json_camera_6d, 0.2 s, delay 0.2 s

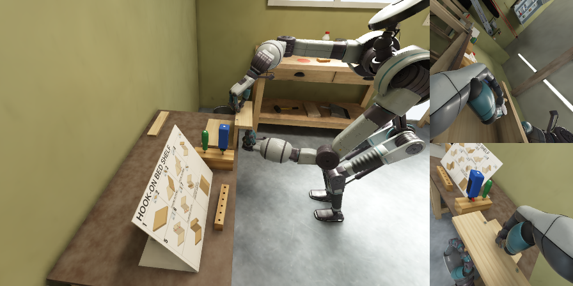R 123 -180 1110, -2 78 62, -92 22 -31, 0, tips 19 56 151, 31 60 153, 10 63 153. L 183 -94 1111, -18 -77 -61, 14 -63 76, 0, tips 24 -46 134, 27 -67 136, 9 -56 78. Base. Camera 727, 1 -78 -62
{"right": {"position": [0.123, -0.180, 1.110], "rotation": [0.380, 0.579, -0.721, -0.925, 0.221, -0.310], "gripper": 0.000, "thumb": [0.019, 0.056, 0.151], "index": [0.031, 0.060, 0.153], "middle": [0.010, 0.063, 0.153]}, "left": {"position": [0.183, -0.094, 1.111], "rotation": [0.974, -0.054, -0.219, 0.136, -0.633, 0.762], "gripper": 0.000, "thumb": [0.024, -0.046, 0.134], "index": [0.027, -0.067, 0.136], "middle": [0.009, -0.056, 0.078]}, "base": [0.000, 0.000, 0.000]}

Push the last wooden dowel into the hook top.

{"right": {"position": [0.121, -0.169, 1.119], "rotation": [0.381, 0.578, -0.722, -0.925, 0.229, -0.305], "gripper": 0.000, "thumb": [0.027, 0.093, 0.129], "index": [0.028, 0.035, 0.139], "middle": [0.007, 0.049, 0.146]}, "left": {"position": [0.179, -0.091, 1.112], "rotation": [0.974, -0.056, -0.220, 0.136, -0.634, 0.762], "gripper": 0.000, "thumb": [0.026, -0.058, 0.128], "index": [0.030, -0.054, 0.127], "middle": [0.009, -0.056, 0.078]}, "base": [0.000, 0.000, 0.000]}
